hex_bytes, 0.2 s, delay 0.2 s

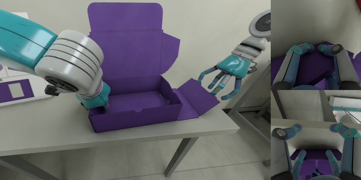R 281 237 303, -32 95 -6, -54 -23 -81, 75, tips 0 -46 124, 46 0 123, 0 43 123, -42 0 123. L -122 244 256, -15 84 52, -75 -44 49, 13, tips 0 15 123, 13 0 123, 0 -11 122, -10 0 122. Base. Head -6 38. Camera 272, 0 61 79, 100 0 0

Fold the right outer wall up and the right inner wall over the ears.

7208D888C6CE6E17FE57B8008008008008008008007FE800824800802800800800800800800FF4800800800800800800800800800800800800800800800800800
